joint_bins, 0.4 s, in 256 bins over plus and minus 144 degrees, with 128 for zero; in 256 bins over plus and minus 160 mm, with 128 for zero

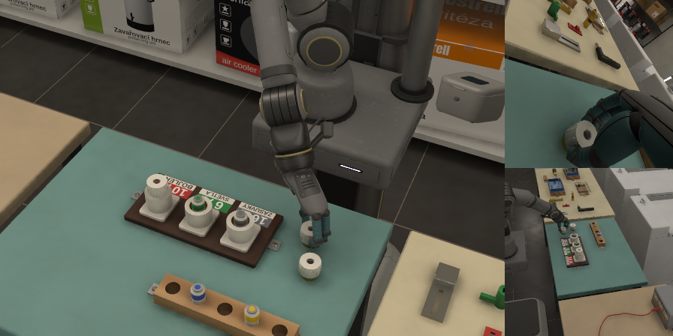R joints -108 -27 -96 135 -13 13 -30, 404 121 880, 0 0 -100, 69 72 0, 31, tips 13 17 104, 18 61 105, 3 60 105. Torso joints 500. Base. Camera 1153 365 1775, -65 -31 -69, -43 90 0

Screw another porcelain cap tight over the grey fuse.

128 128 128 128 128 128 128 45 129 135 127 127 124 127 128 126 127 128 128 128 128
